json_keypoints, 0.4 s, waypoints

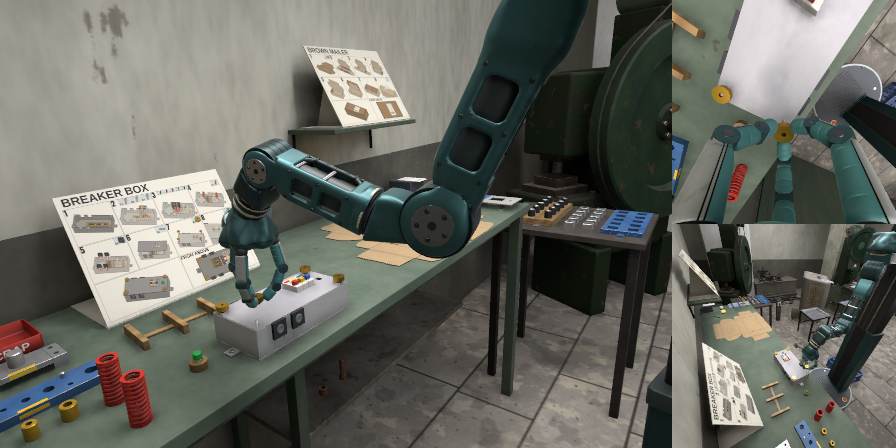R 495 182 115, 0 -1 -100, -98 -20 0, 19, tips 0 -17 152, 16 9 152, -16 9 153. Base. Camera -164 500 433, 77 -58 -27, -62 -79 -6
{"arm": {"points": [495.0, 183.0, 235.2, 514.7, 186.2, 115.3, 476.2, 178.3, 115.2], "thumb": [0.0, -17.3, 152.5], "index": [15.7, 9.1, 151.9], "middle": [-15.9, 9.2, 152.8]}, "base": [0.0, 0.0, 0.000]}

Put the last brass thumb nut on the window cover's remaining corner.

{"arm": {"points": [490.0, 185.7, 232.8, 502.0, 188.6, 112.8, 478.2, 183.3, 112.8], "thumb": [0.0, -10.1, 149.3], "index": [10.6, 5.0, 149.8], "middle": [-8.9, 1.2, 148.8]}}
